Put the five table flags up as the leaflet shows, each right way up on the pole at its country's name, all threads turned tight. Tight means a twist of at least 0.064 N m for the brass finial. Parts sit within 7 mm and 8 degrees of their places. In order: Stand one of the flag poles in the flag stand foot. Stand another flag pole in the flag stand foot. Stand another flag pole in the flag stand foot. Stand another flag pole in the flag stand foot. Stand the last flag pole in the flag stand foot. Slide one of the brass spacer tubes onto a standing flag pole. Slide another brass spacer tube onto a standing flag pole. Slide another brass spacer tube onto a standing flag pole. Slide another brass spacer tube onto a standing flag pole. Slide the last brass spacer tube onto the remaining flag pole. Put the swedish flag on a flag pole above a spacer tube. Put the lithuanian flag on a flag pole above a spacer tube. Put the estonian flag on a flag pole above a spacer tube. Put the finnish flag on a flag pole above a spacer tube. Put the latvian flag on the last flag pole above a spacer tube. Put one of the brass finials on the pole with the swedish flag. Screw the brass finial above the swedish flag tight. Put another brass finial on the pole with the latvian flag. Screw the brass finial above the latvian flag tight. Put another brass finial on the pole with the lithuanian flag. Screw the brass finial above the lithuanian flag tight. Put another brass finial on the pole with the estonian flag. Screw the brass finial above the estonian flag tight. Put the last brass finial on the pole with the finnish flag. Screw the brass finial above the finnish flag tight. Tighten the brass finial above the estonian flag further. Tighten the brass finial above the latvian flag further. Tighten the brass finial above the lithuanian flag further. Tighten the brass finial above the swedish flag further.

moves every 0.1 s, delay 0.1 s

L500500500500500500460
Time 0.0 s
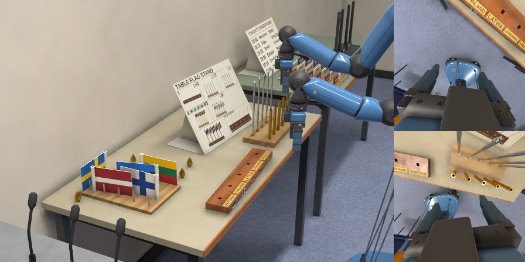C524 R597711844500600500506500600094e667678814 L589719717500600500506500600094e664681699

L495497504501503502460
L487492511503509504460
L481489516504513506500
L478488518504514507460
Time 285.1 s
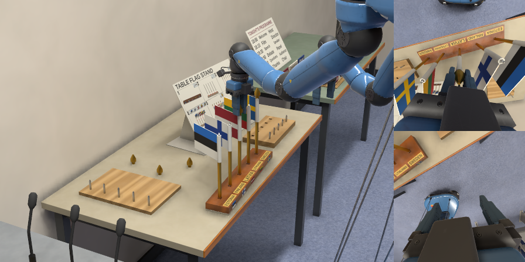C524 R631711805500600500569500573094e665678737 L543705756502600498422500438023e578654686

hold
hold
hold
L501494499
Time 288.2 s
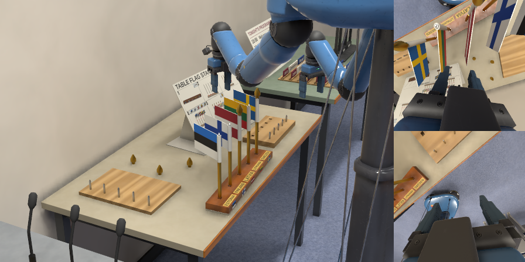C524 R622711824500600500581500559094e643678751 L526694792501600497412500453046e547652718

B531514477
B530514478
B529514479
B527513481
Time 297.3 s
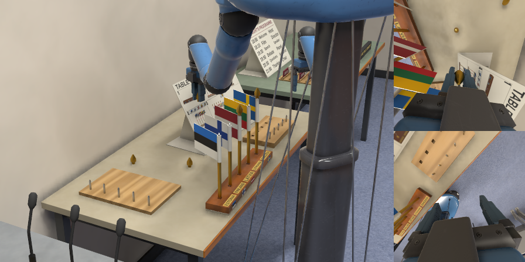C524 R617711842500600500589500545094e626678766 L506710813501600498425502566023e522665736

L529466522500462500500
L524471518500468500500
L518478513500475501500
L510488506500486500500
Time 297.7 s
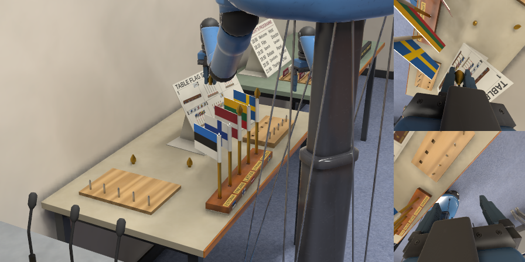C524 R617711842500600500589500545094e626678766 L518696822501600498402502520023e526657745

hold
hold
hold
hold
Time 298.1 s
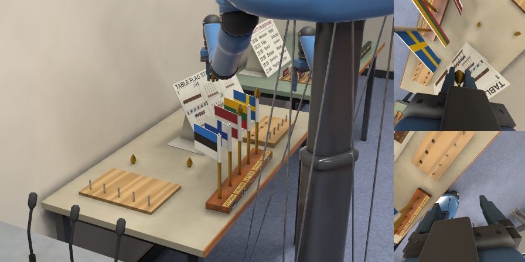C524 R617711841500600500589500545094e626678766 L520694823502600499401502512023e527656746

hold
B497499500
B487498500
B474495500
B461493500
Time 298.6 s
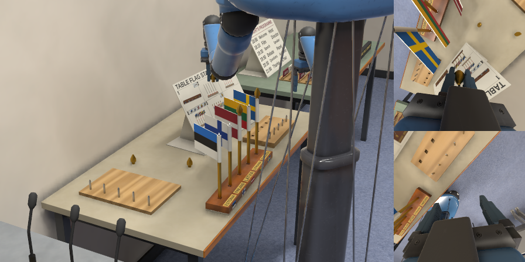C524 R618712841500600500589500545094e628678764 L520695822502600498401502512023e528656745

L504494494501500501500 B451491500
B444490501
B441489501
B440489500
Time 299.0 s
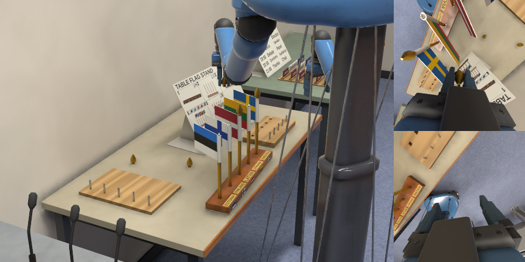C524 R631711823500600500589500545094e640678748 L533694805501600498401501512023e541655728

B443490500
B450491501
B459492501
B469494500
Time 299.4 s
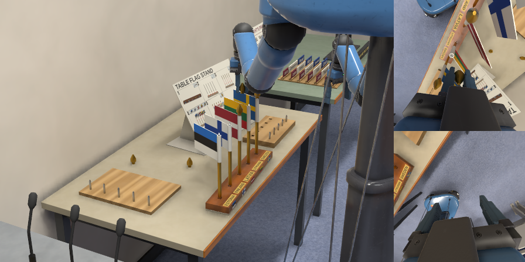C524 R646711802500600500589500545094e655678727 L549694783501600499401501512023e556656708

B481497500
hold
hold
L495510507 B500500500
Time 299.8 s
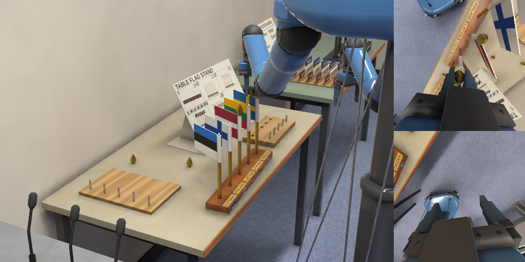C524 R653711794500600501589500545094e661678720 L555694775501600499401501512023e562656700

L495514507
L498512503500500500500
L500508501500500500500
L500505500
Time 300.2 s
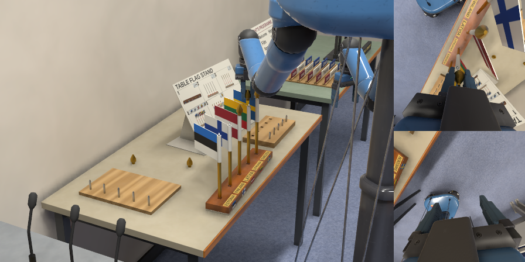C524 R651712796500600500589500545094e661678720 L552699778502600498401502512023e561655701

L499502501
hold
hold
hold
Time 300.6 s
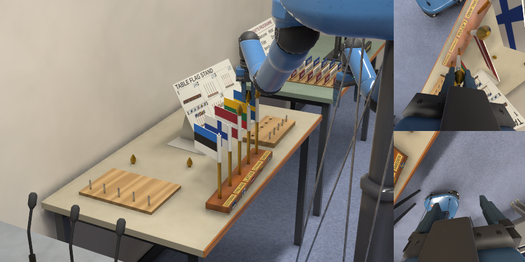C524 R652711795500600500589500545094e661678720 L553700778502600498401502512023e561654701

hold
L501498498
L501498498
hold
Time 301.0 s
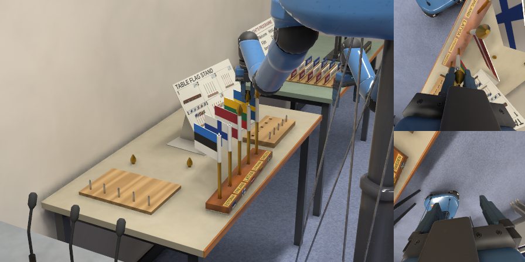C524 R652711795500600500589500545094e661678720 L552700778502600498401502512023e561654701

hold
hold
L501501501
L503502501
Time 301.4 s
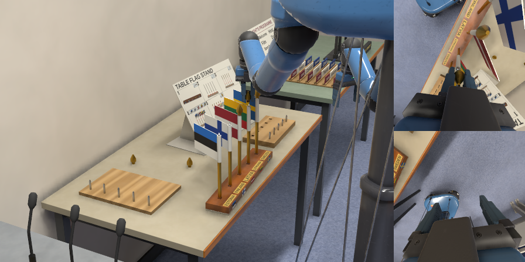C524 R652711795500600500589500545094e661678720 L552700778502600498401502512023e561654701

L503504500
L501505500
L500507500
L500508500
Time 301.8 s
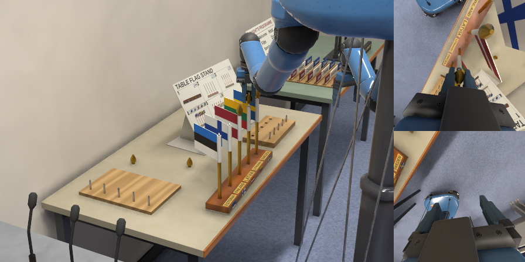C524 R652711795500600500589500545094e661678720 L553702779502600498401502512023e561654701

L500506499
hold
hold
L500500500500523500500
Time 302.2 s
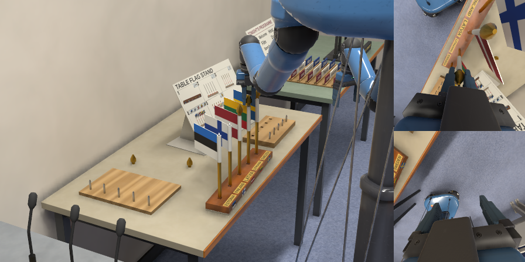C524 R652711795500600500589500545094e661678720 L553704778502600498401502512023e561654701

L500500500500546499500
L499499500500554499500
L499499500500555499500
L500499500501555499500
